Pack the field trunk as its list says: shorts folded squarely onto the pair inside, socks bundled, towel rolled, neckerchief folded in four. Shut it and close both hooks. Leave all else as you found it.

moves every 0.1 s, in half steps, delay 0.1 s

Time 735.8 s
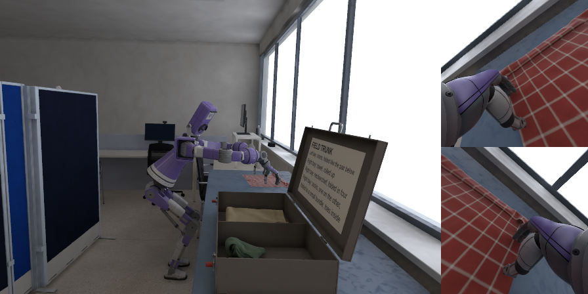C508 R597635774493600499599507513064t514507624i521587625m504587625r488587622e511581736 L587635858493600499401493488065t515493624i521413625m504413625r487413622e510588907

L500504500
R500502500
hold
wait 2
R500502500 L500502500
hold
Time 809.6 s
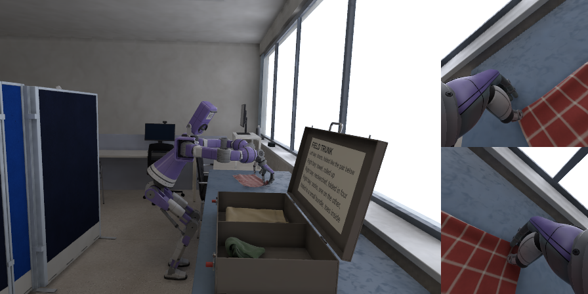C508 R589633774487599499599514507019t515530624i521563625m504564625r487564622e508579731 L583633858486599499401486494032t515477624i521430625m504429625r487429622e510579908

R496448504501488492500t500499500i500501500m500501500r500501500e487476483 L494446498501510492500t501500500i500499500m500500499r500499500
R489452509503484492500t500498500i500502500m500501500r500502500 L485450491501516492500t500503500i500498500m500498500r500498500
R485460513502480494500t500495500i500505500m500504500r500507500 L475462486498522494500t500508500i500493500m500493500r500493500
R485472515502474496500t500487500i500513500m500513500r500513500 L469474482498528496500t500510500i500490500m500490500r500490500
R487482515502468496500t500487500i500513500m500513500r500513500 L467484480498532496500
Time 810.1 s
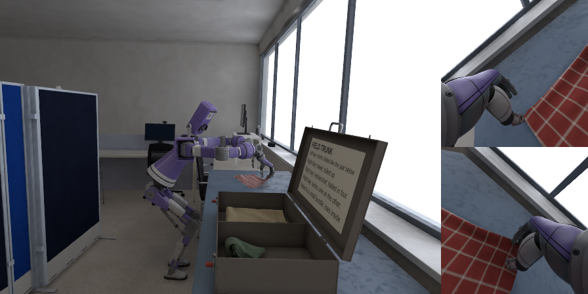C508 R587621775494600499598506520039t515520624i521574625m504574625r487574622e505575727 L580621856493600500400493507050t515486625i521420625m504420625r487420622e507575912

R487488517502468498500 L466488477498532498500
R483488519500468498500 L462490475498532498500e487492517
R480486521500468498500 L458488475498532498500t500501500
R480486523502468498500 L458486475498534498500
R480490523502468498500 L460488475498534498500
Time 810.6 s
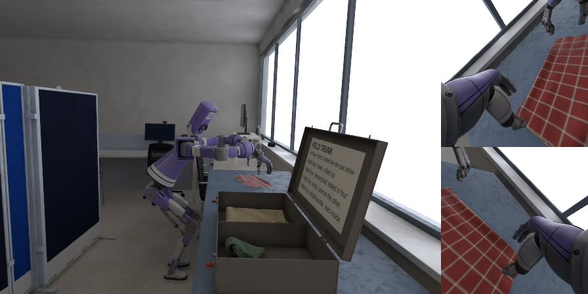C508 R583617780497600498588504548065t515507624i521587625m504587625r487587622e504575725 L571617850497600501407497536064t515493625i521413625m504413625r487413622e503574918

R482490523502468496500 L460488473498532498500
R482492525502468498500 L458490471498532498500
R484492525502468498500 L460492473500534498500
R486496527502468498500 L464496471500532498500
R488498525502468498500e509500511 L468500470498530500500
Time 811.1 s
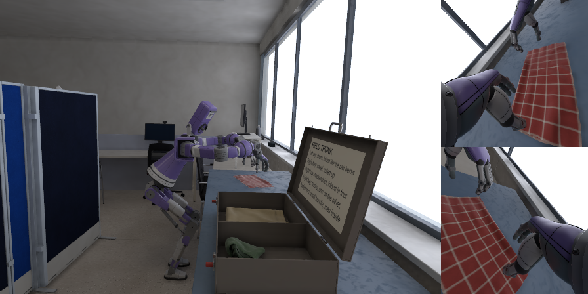C508 R578615787499600500570501571065t515507624i521587625m504587625r487587622e504577725 L560614843499600501422499563065t515493624i521413625m504413625r487413622e501574921

R488502527500468500500 L468504468498530502500
R490504527500466500500 L470504468500530500500e507500492
R492506527500466500500 L472506468500530500500
R492508527500468500500 L472508466500530500500
R492510531500468500500 L472512466500530502500
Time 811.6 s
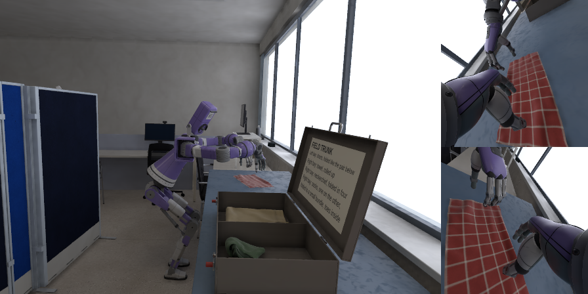C508 R575615794500600500545500589065t515507624i521587625m504587625r487587622e507578730 L552615835500600500442500581065t515493624i521413625m504413625r487413622e502575919

R494510532500466502500 L472510466500530500500
R494510532500466502500 L474512466500530500500
R494510532500468500500 L474510466500530500500
R494512532500468500500 L474510466500528500500
R494512532500468500500 L474510466500528502500
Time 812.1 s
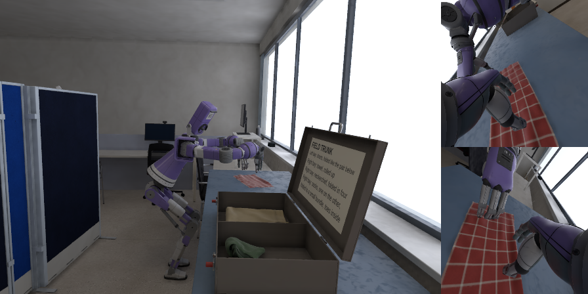C508 R574618802500600500516500599065t515507624i521587625m504587625r487587622e512580738 L544618826500600501467500594065t515493624i521413625m504413625r487413622e506578915

R494510530500472500500 L478510470500526502500
R494508524500476500500 L482508475498522500500e511502481
R497506516498482500500 L485506481498516500500
R497504512498488500500 L491504487500510500500
L494502494
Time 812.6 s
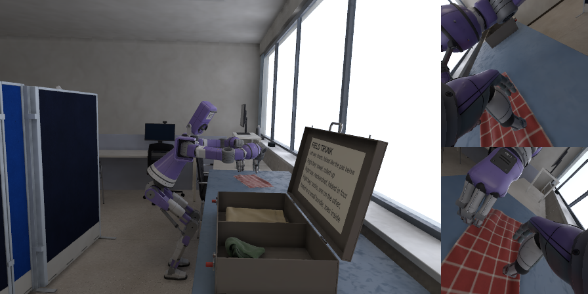C508 R572620809499600500492500600065t515507624i521587625m504587625r487587622e516582748 L539620818500600500488500599065t515493624i521413625m504413625r487413622e509580910

L498500498500502500500
hold
hold
R504502500t500504500i500497500m500497500r500498500 L504504496t500497500i500503500m500503500r500503500
R506506500500498498500i500498500m500499500r500496500 L507506492500498500500i500501500m500501500r500504500
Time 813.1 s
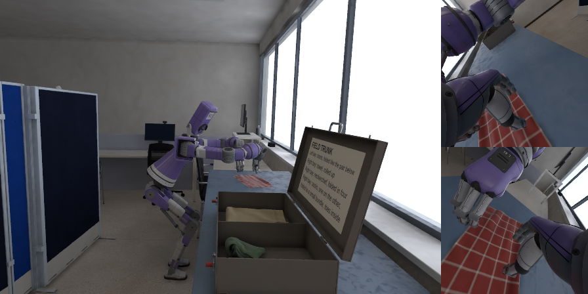C508 R572620810500600500490500599065t515507624i521587625m504587625r487587622e516582749 L538620817500600500490500600065t515493624i521413625m504414625r487413622e509580909

R508510501t500509500i500495500m500498500 L511510487t500493500i500504500m500502500
R510512503500498500500t500501500i500499500 L515512483500498500500t500500499i500501500m500500501
R512514503t500505500i500496500m500497500 L518516479500498500500t500495500i500504500m500502500
R512516503500498500500t500497500i500499500m500498500 L518516479500496500500t500501500i500501500
R514516501500496500500i500500501 L520516477
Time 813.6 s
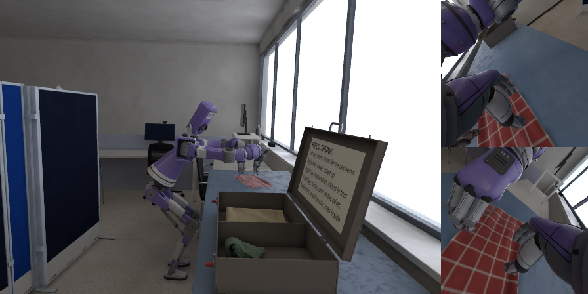C508 R575623810500600500488500599054t515514624i521582625m504584625r487583622e517583752 L542623813500600500489500599056t515488624i521418625m504416625r487417622e511581905

R514516501i500501500 L520516477500496500500
R514516501500498498500 L520516477
R512516503500498498500 L520516477
R514516503500498500500 L518518477500498498500
R512518503500496500500 L518520479500496498500
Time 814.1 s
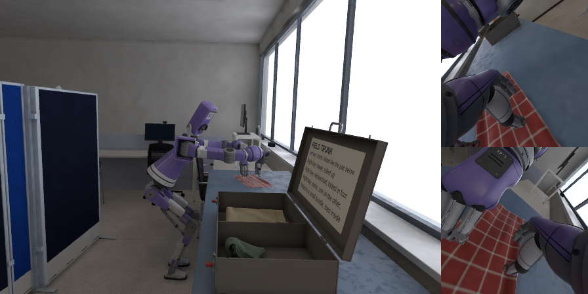C508 R578627810500600500486500599057t515511624i521582625m504583625r487583622e518584757 L547628807499600500486499599057t515489624i521418625m504417625r487417622e514584898

R508520501 L511520487
R504522500 L506520494
R502518500 L502518498
R502512500 L500512500
R500506500 L500506500
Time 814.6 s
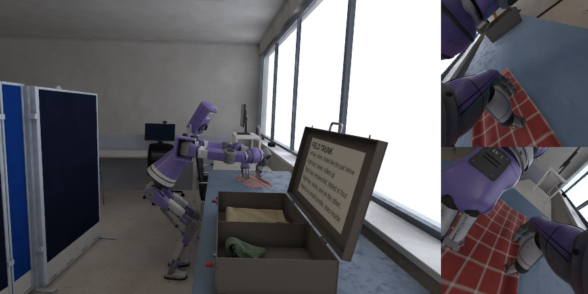C508 R580632811500600500484500599057t515511624i521583625m504583625r487583622e519586761 L549633805500600500484500599057t515489624i521418625m504417625r487417622e515586895

L500502500
R500500500
hold
hold
R500506500 L498506500498500500500
R498514502 L498512500496500500500
